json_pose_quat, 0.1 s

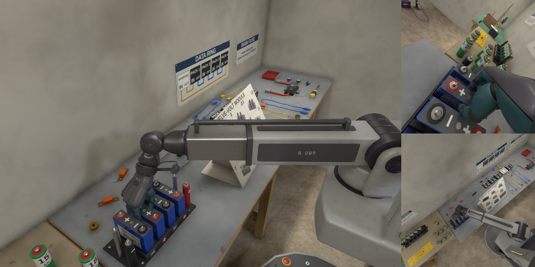R 587 389 104, 0 -11 -99, 4 99 -11, 15, tips 14 22 122, 15 72 123, 7 32 70, -8 28 65, -17 31 57. Base. Camera 138 752 762, 46 -70 -55, -84 -55 0
{"arm": {"position": [0.587, 0.389, 0.104], "rotation": [0.000, 0.018, 0.998, -0.056], "gripper": 0.015, "thumb": [0.014, 0.022, 0.122], "index": [0.015, 0.072, 0.123], "middle": [0.007, 0.032, 0.070], "ring": [-0.008, 0.028, 0.065], "little": [-0.017, 0.031, 0.057]}, "base": [0.000, 0.000, 0.000]}

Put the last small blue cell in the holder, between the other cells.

{"arm": {"gripper": 0.022, "thumb": [0.015, 0.018, 0.122], "index": [0.015, 0.077, 0.123], "middle": [0.007, 0.034, 0.081], "ring": [-0.009, 0.030, 0.074], "little": [-0.017, 0.031, 0.063]}}
